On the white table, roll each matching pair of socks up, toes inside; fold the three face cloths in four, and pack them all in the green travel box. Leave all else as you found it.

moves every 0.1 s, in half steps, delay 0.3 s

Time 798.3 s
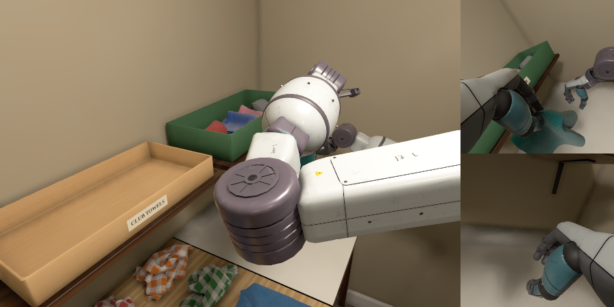C524 R564652528465592484439491579044t521526653i530590655m505591655e692645461 L550581475494598521527522406005t520454652i530428654m506429654e509559339

L498424518506488503500e498462536
L498420518506488503500e500456536
L498428520504488502500
L497430522504486502500
L495432524506486503500
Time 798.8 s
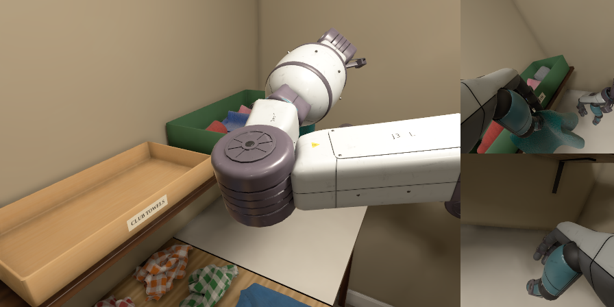C524 R564652528465592484439491579044t521526653i530590655m505591655e692645462 L550561479490596525536527411005t519454652i530428654m506429655e508548347

L493436527506484503500
L488436533506484503500e506458547
L485434543505482505500e510452554
L480436550505480505500e514454556
L475442555505480505500e517458558
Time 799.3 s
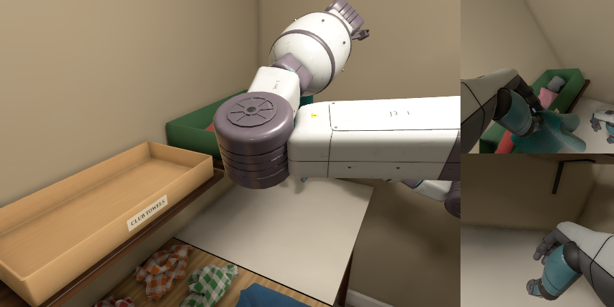C524 R564652528466592484439491579044t521526653i530590655m505591655e692645461 L549544485486595527546531417005t519454652i530428654m506429655e509539358

L469452559505480505500e517464556
L465468560505482505500e518474554
L463480558505482505500e518482549
L461492558504484504500e519488545
L457500557504484504500e519492543
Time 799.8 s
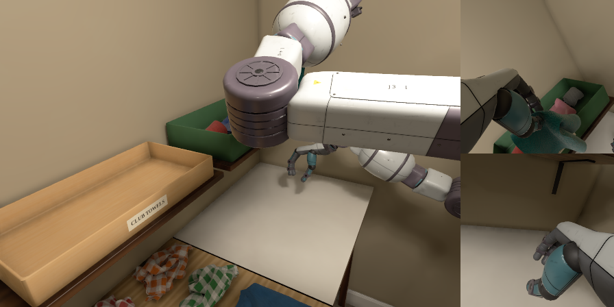C524 R564652528466592484439491579044t521526653i530590655m505591655e692645461 L542530498478594528558535426005t519454652i530428654m506429655e513529372

L454504561504484504500e519496545
L450502563504486504500e519496545
L448502564504486504500e521494545
L446502562504488502500e522484539
L447502560504488502500e522478535
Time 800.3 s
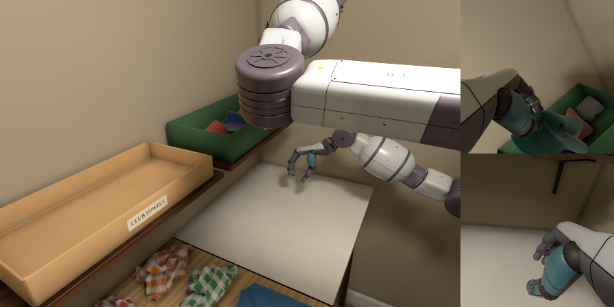C524 R564652528466592484439491579044t521526653i530590655m505591655e692645461 L531528513472592527567539436005t519454652i530428654m506429655e518526383

L445502554504488504500e522484533
L446508550504490504500e520496537
L444518548504490504500e518506534
L444528546504490504500e518512532
L446536544504490504500e520516533
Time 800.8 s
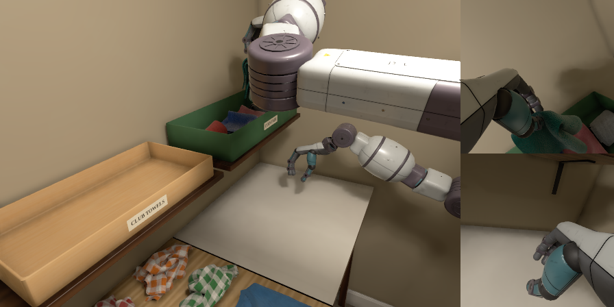C524 R564652528466592484439491579044t521526653i530590655m505591655e692645461 L518529528467591525572541444005t519454652i530428654m506429655e524522393

L451542542504492504500e519520528
L460542533504494504500e515520524
L469534525
L482516512502498502500
hold
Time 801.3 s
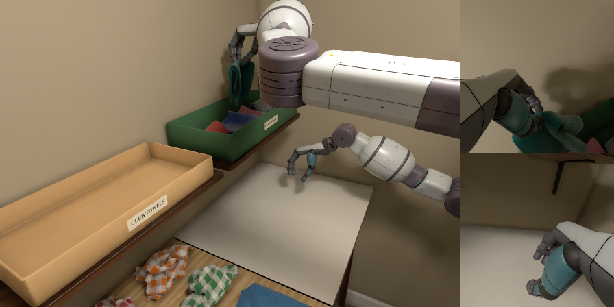C524 R564652528466592484439491579044t521526653i530590655m505591655e692645461 L505536539463590524575544451005t519454652i530428654m506429655e529526401

hold
hold
L500502500502500500500
hold
hold
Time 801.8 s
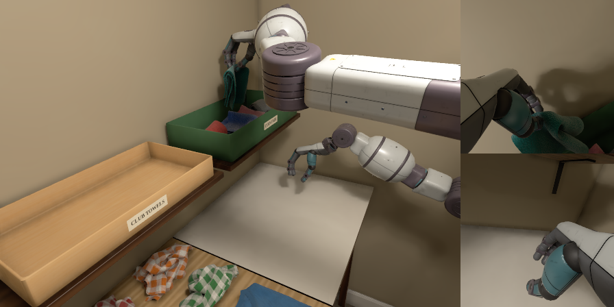C524 R564652528465592484439491579044t521526653i530590655m505591655e692645461 L502539541462589524576545452005t519454652i530428654m506429655e530527402

L500498500
hold
hold
hold
hold
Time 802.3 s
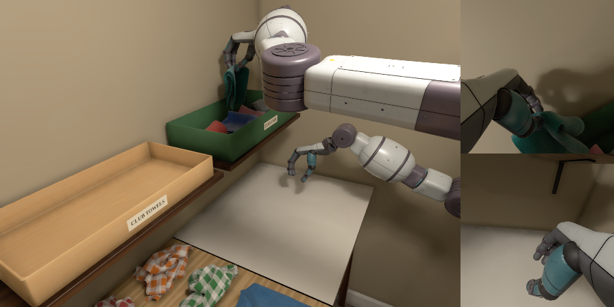C524 R564652528465592484439491579044t521526653i530590655m505591655e692645461 L502540542462589525576545453005t519454652i530428654m506429655e530527402

hold
hold
hold
hold
hold
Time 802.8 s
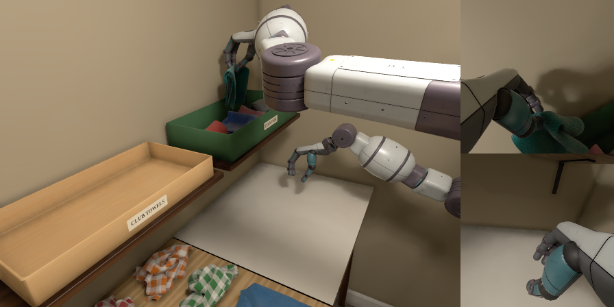C524 R564652528465592484439491579044t521526653i530590655m505591655e692645461 L502540542462589525576545453005t519454652i530428654m506429655e530527402

hold
hold
hold
L496504502500500502500
L490510503502500504500
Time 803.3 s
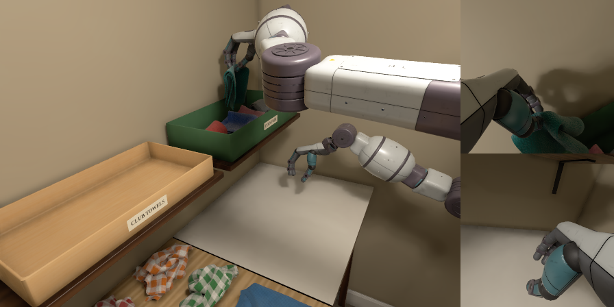C524 R564652528465592484439491579044t521526653i530590655m505591655e692645461 L502540542462589525576545453005t519454652i530428654m506429655e530527402

L486520502504500504500
L484526502503500506500
L488530501503500506500
L494532501504500504500
L500534500
L502532498502498502500e495514495
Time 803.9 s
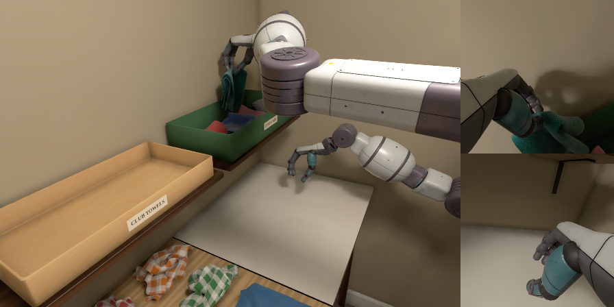C524 R564652528466592484439491579044t521526653i530590655m505591655e692645461 L499544542458587526574549453005t519453652i530428654m506429655e529531401

L506530497e495510495
L509526495e495510493
L515520492498500498500e497510492
L520516486
L526518483497500494500
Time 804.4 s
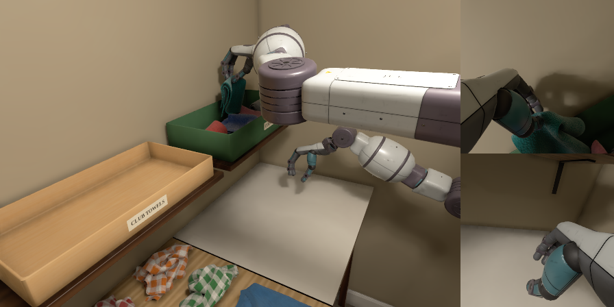C524 R564653528466592484439491579044t521526653i530590655m505591655e692645461 L499552542457586527573551455005t519453652i530428654m506429655e527535400

L526516483495500493500
L526514485495500493500
L524514487495500493500
L524518487495500491500
L522516486495500489500
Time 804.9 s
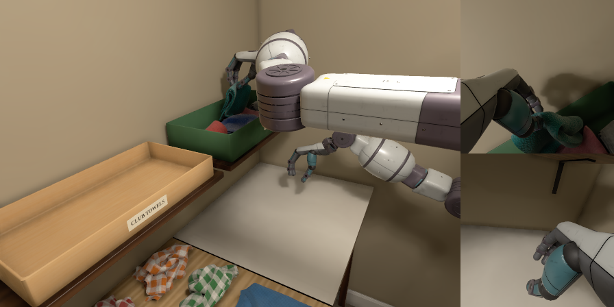C524 R564652528465592484439491579044t521526653i530590655m505591655e692645461 L505556538460588525574548453005t519453652i530428654m506429655e526537398

L522516486493500489500e498500498
L520516486491500489500e500498498
L517512490493500491500e500498500
L513510491495498491500i500507498
hold
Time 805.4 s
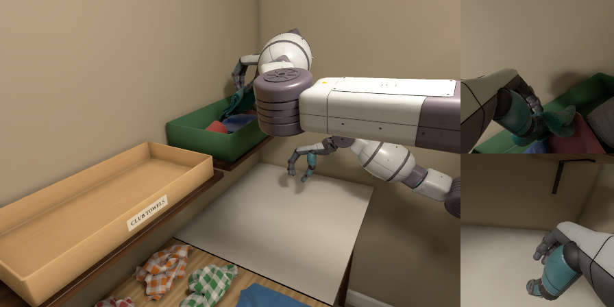C524 R564652528465592484439491579044t521526653i530590655m505591655e692645461 L511560535467592521578540451005t519454652i530428654m506429655e526538397

hold
hold
hold
hold
hold
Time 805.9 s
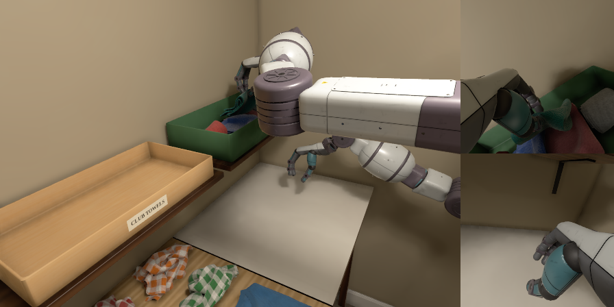C524 R564652528465592484439491579044t521526653i530590655m505591655e692645461 L513562533471594518580535450005t519454652i530429654m506429654e526538398

hold
L498500502
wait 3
L504504496498502498500
L507510495496502496500
L511514493495500491500
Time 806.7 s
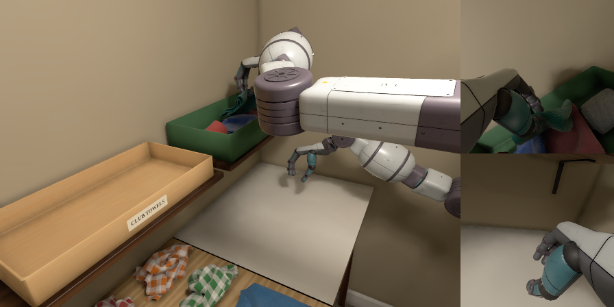C524 R564652528465592484439491579044t521526653i530590655m505591655e692645461 L513562533471594518580534450005t519454652i530429654m506429654e526538398

L513518491493500489500
L515520490493500487500t503489497
L515522490491500487500
L515522492491500487500
L515522492492500485500m500503499
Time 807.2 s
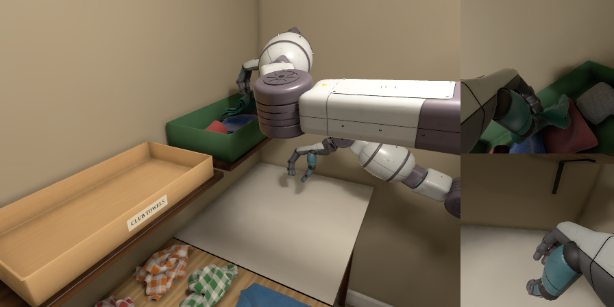C524 R564652528465592484439491579044t521526653i530590655m505591655e692645461 L516566531478596514581527448005t519454652i530429654m506429654e526540397

L513522491492500485500
L513522491492500485500
L513524493490500485500e505502505
L511526493490500485500
L509524495489500487500
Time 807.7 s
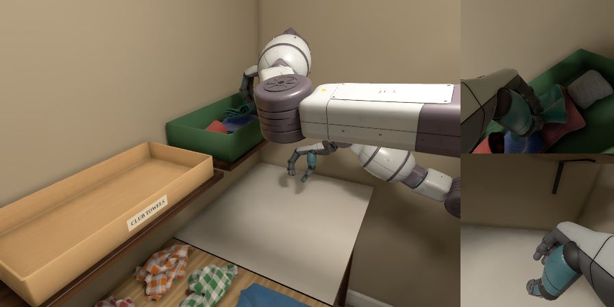C524 R564652528465592484439491579044t521526653i530590655m505591655e692645461 L520572529490599507584513447004t519454653i530429654m506430654e527543398

L508526497491500487500
L504524498493500489500
L500516498495500491500m500503499
L500510498
hold
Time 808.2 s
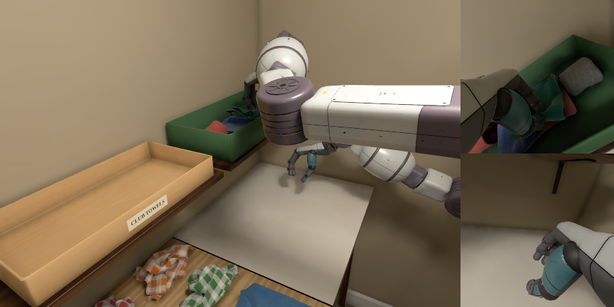C524 R564652528466592484439491579044t521526653i530590655m505591655e692645461 L522578527501600500584499446004t520454653i530429654m506430654e528545400

hold
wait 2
L498500500t503490497i500505498m501502499
L498500502t502497499i500500499m500498500
L496500502t502501500i500498500m500497500
L498500504t502506501i500495501m500493501
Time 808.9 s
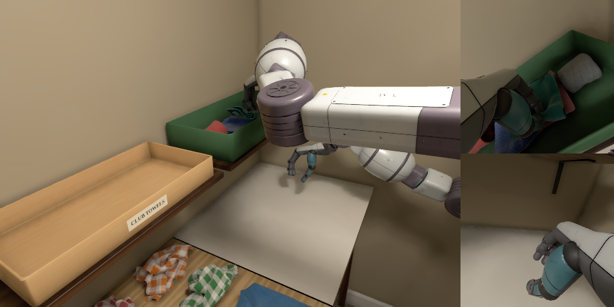C524 R564652528465592484439491579044t521526653i530590655m505591655e692645461 L522579527503600498584497446004t520455653i530430654m506431654e528545400

L498500502t502503501i499497501m500496501
L498500502t501506500i499494501m500493501
L496500502t500501500i500499500m500497501
L496500504t500504499i500496499m500493500
Lt500500499i500500499m500496500
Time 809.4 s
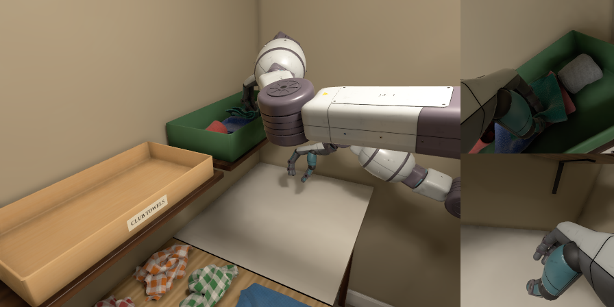C524 R564652528465592484439491579044t521526653i530590655m505591655e692645461 L522579528503600498584497446015t522460654i530425655m506425654e529545401

L498500504t500503500i500496500m500493500
L496502502i500498500
L496500502t500506500i500495500m500493500
L496500502t500503500i500498500m500496500
L496500504500498502500t500505500i500495500m500494500
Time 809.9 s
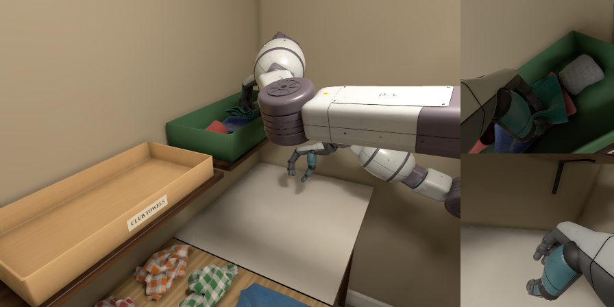C524 R564652528465592484439491579044t521526653i530590655m505591655e692645461 L521579528503600498584497446024t521463653i530421654m506417654e529545401

Lt500502500i500497500m500496500
L498498502502500502500t500505500i500495500m500494500
L498492500t500503500i500498500m500497500
L500474498502500502500t500505500i500496500m500495500
L502456498504500504500
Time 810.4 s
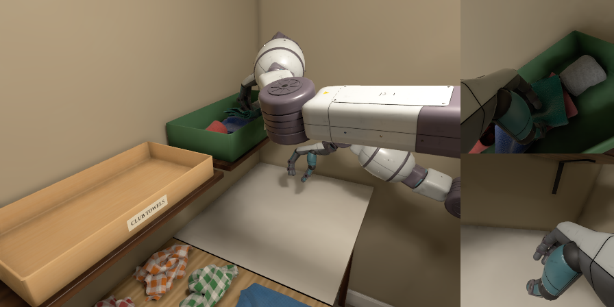C524 R564652528465592484439491579044t521526653i530590655m505591655e692645461 L520579529502600499585498447035t521468653i530415654m506411654e529545402

L502444496505502507500m500501500e491468493
L501444490505504509500m500504500
L502448484503504508500
L500454480505506507500
L501462476505506507500
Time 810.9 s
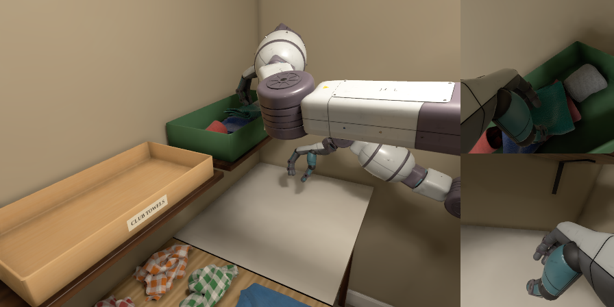C524 R564652528465592484439491579044t521526653i530590655m505591655e692645461 L520569528497600502584503446043t521473653i530411654m506409654e528540400

L502470470503506506500
L502474464504506504500
L503474460504508504500
L502478452504510504500
L504480446504510504500e472496444
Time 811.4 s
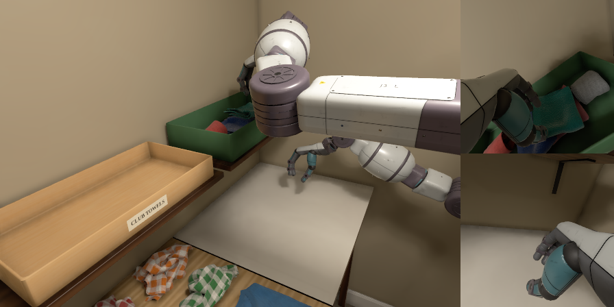C524 R564652528465592484439491579044t521526653i530590655m505591655e692645461 L520559522492599506581510442042t521473653i530411654m506411654e523537393

L505486440504510504500e471498438
L505488438504508504500e473500438
L504496446502508502500
L503498458500506500500
L501500478
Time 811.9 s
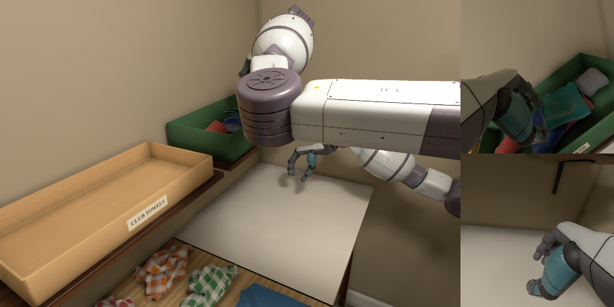C524 R564652528465592484439491579044t521526653i530590655m505591655e692645461 L521555508487599511575517436042t521473653i530411654m506411654e516537378

hold
hold
hold
hold
R502496496t500499500i500502500m500501500 L501498490500502500500t500501500i500498500m500499500
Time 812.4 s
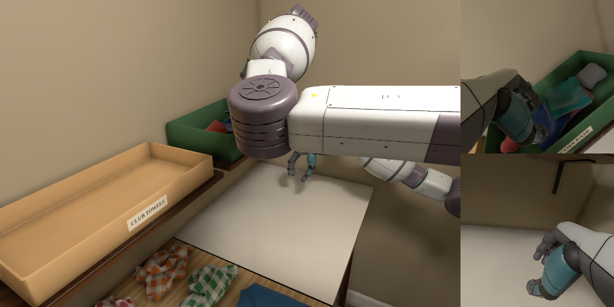C524 R564652528465592484439491579044t521526653i530590655m505591655e692645461 L521555503487599511573517434042t521473653i530411654m506411654e513538373

R505494495500500502500 L504498482502502502500t500502500i500497500m500498500
R507494491t500496500i500504500m500503500 L506500470502504502500t500504500i500496500m500496500
R510496487t500499500i500501500m500501500 L510500463502504502500t500502500i500498500m500498500
R512496485t500496500i500503500m500504500 L509500459502504502500t500504500i500496500m500496500
R512496487t500499500i500501500m500501500 L509500459502504502500t500502500i500499500m500498500
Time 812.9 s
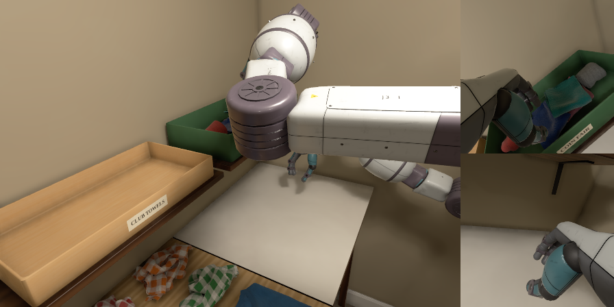C524 R565651528465592484439491579047t521525653i530592655m505592655e693645461 L522554500487598512572518433046t521475653i530408654m506409654e512539370

R512496487t500495500i500504500m501504500 L509502461502504502500t501505500i500496500m500495500
R512496487502498500500t500499500i500501500m501500500 L509500461502504502500t501502500i500499500m500499500
R512496487t500496500i500504500m500504500 L509500461t500505500i500496500m500496500e491498461
R514496488t501499500i500501500m500501500 L509500461502504500500t500501500i500499500m500499500
R512494487t501496500i500504500m500504500 L508500463502504502500t500505500i500495500m500496500
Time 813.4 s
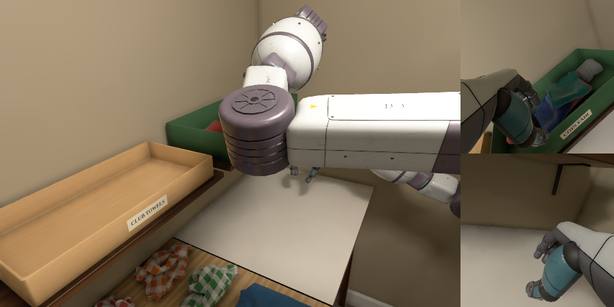C524 R568650524464592484439490579055t521520653i530596655m506596655e696646459 L524554490485598515569521431055t521480653i530404654m506404654e510541360

R512496487t500499500i500501500m500501500 L506502462502504502500t500501500i500499500m500499500
R510496487t500496500i500504500m500504500 L506500462500504502500t500504500i500495500m500496500
R512496487500500502500t500499500i500501500m500501500 L506500462500504500500t500501500i500499500m500499500
R512496487t500496500i500504500m500504500 L506500462502504500500t500504500i500496500m500496500
R512496487t500499500i500501500m500501500 L506502462502504500500t500501500i500499500m500499500
